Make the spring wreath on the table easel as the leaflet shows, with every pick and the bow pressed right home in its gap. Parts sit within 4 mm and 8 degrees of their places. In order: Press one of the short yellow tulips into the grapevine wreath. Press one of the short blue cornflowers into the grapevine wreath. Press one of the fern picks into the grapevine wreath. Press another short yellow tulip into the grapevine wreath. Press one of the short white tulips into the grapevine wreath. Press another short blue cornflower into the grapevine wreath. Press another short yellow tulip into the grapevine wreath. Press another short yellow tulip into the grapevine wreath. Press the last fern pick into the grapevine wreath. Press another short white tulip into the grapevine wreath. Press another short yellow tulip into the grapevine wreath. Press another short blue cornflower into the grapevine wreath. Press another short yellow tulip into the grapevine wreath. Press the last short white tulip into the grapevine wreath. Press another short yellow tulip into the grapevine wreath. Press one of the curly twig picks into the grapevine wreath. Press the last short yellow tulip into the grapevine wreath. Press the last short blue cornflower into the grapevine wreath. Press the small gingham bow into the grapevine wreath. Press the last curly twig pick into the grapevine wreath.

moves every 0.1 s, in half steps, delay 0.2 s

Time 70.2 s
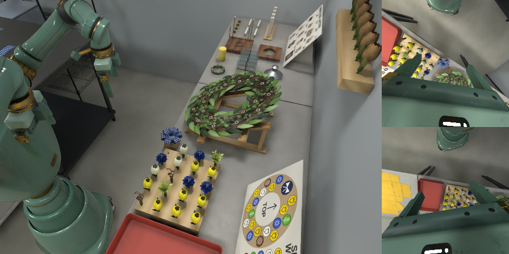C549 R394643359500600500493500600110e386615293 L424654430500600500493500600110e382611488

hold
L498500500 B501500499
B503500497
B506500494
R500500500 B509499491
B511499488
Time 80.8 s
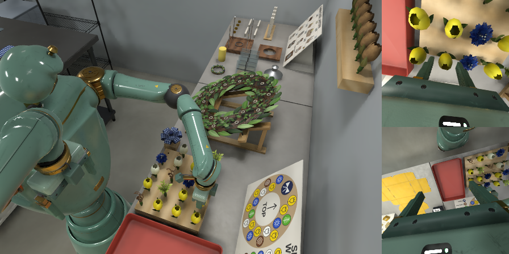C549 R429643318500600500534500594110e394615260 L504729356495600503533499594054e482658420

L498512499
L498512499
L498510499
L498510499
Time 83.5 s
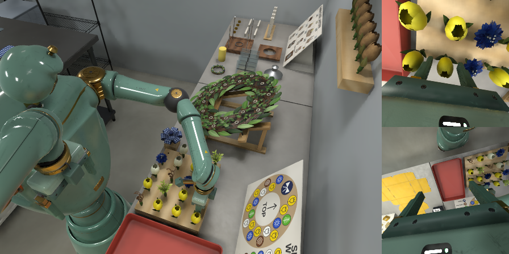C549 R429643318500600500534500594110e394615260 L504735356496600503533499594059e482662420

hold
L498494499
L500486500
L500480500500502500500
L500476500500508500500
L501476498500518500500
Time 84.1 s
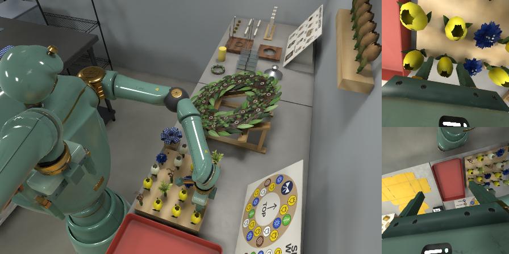C549 R429643318500600500534500594110e394615260 L504734356495600503533499594056e482661420

L501482498497530501500
L500490500497556503500
L499496502497582503500
L499498502497598503500
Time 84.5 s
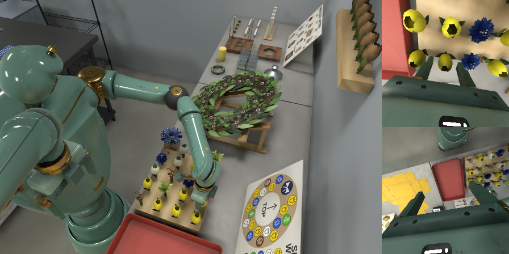C549 R429643318500600500534500594110e394615260 L504730356496600503545499589056e482659420

L500500500495602502500
L500500500495602502500
L499500502495602502500
L499498502497584503500
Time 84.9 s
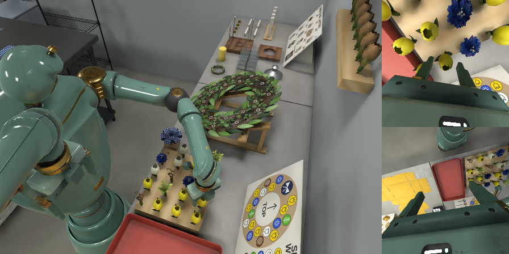C549 R429643318500600500534500594110e394615260 L505729356495600503590503544056e482663421

L500500500497560501500
L500504500499542502500
L497510501499532502500
L498516499499524502500
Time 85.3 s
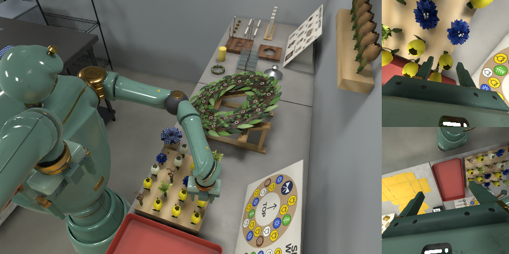C549 R429643318500600500534500594110e394615260 L505729356495600503599505485056e481667421

L498522499500514500500
L496522499
L497518501
L499512502
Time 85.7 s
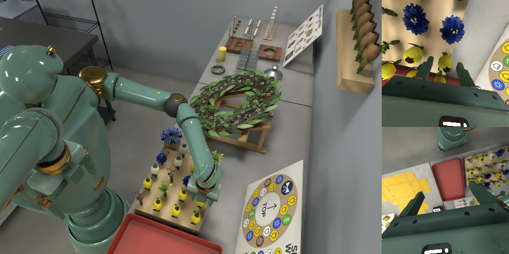C549 R429643318500600500534500594110e394615260 L505732356494600504594507467056e481670420

L499508502
hold
hold
hold
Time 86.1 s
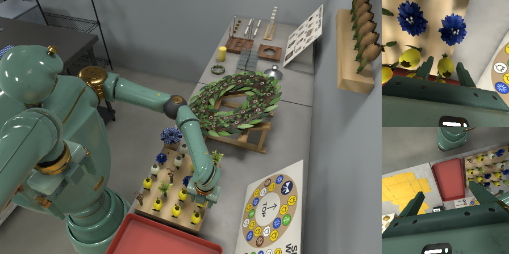C549 R429643318500600500534500594110e394615260 L504735356495600504594506467056e480672420

L500500500500500500494
hold
L499500502500500500494
L499498502
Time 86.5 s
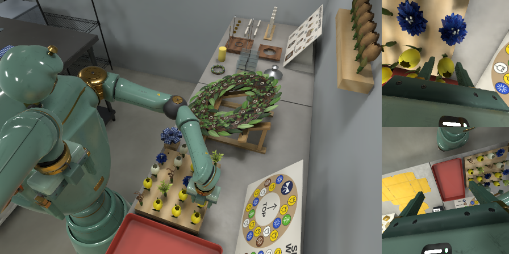C549 R429643318500600500534500594110e394615260 L504736356495600504594506467050e480672420

L499498502498500499494
hold
L498500499500500500494
hold
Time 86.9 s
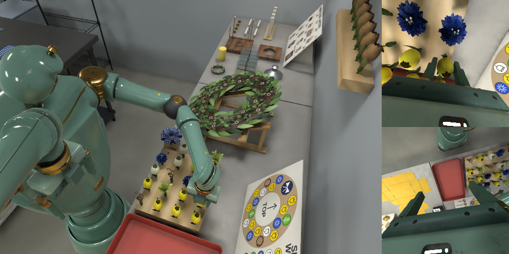C549 R429643318500600500534500594110e394615260 L504736356495600503594506467038e480672421

L498500499500500500494
hold
hold
hold
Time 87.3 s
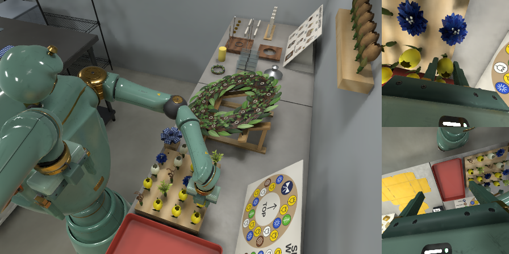C549 R429643318500600500534500594110e394615260 L504736356495600503594506467035e480672421

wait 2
L500492500
L500484500
L503474499501500498504
L501464496499500497500
L503458497499500497504
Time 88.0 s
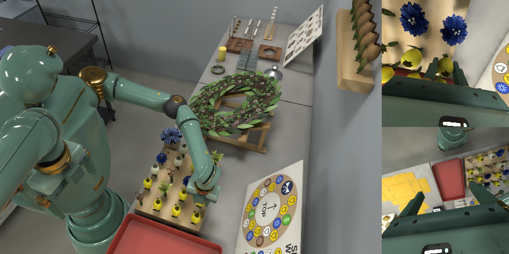C549 R429643318500600500534500594110e394615260 L504734356494600504594507467034e480671421

L503452499
L503440499
L500428500
L501416503
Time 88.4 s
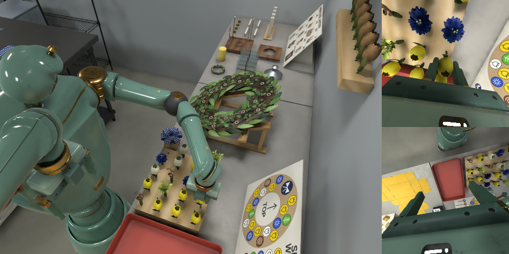C549 R429643318500600500534500594110e394615260 L504727356494600504594507467033e481667421

L504410508
L507408515500500500500
L510410525
L518416539499500497500
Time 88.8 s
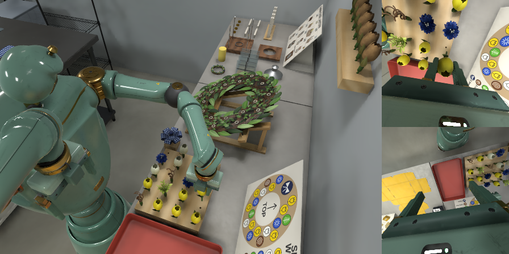C549 R429643318500600500534500594110e394615260 L505710356495600503594506467033e482657422

L525426552498500495500
L529440566498500493500
L530452575498500493500
L530460579497500490500
